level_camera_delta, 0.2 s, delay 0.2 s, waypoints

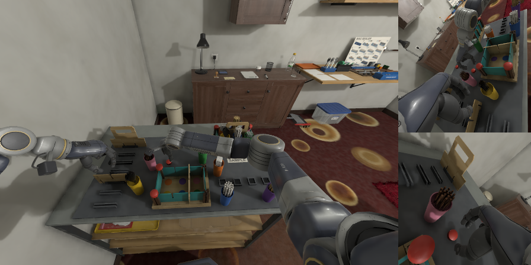R -155 571 457, 1 100 -1, -54 1 84, 44, tips 15 17 124, 23 76 125, 7 76 125, -10 40 66, -22 39 59. L -338 437 299, 1 100 0, -67 0 -74, 22, tips 15 -28 124, 24 -66 126, 6 -65 125, -10 -41 66, -21 -39 59. Base. Camera 646, 0 67 74, 100 0 0

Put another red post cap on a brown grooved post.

R493522504501500501501t500500500i501499500m500499500r500500500l500500500 L502500500500501500499t500501500i500500500m500500500r500500499l500500500 B501500500
